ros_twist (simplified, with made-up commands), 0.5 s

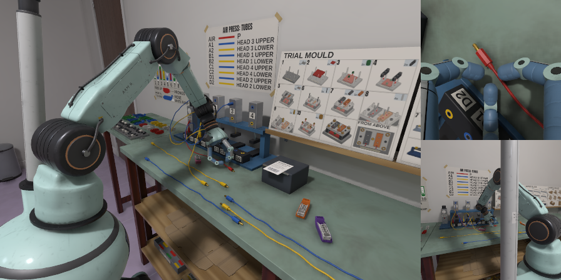R 494 26 25, 1 -56 -83, -1 83 -56, 19, tips 0 -17 133, 15 9 133, -16 9 132. Base. Camera -111 -610 438, 60 73 -34, 77 -64 -2

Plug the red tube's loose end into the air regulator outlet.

twist: {linear: {x: 0.000, y: -0.034, z: -0.036}, angular: {x: 0.00, y: -0.02, z: 0.01}}
gripper: {position: 0.019}
thumb: {thumb_x: 0.000, thumb_y: 0.000, thumb_z: 0.000}
index: {index_x: 0.000, index_y: 0.000, index_z: 0.000}
middle: {middle_x: 0.000, middle_y: 0.000, middle_z: 0.000}
cmd_vel: {linear: {x: 0.000, y: 0.000}, angular: {z: 0.000}}
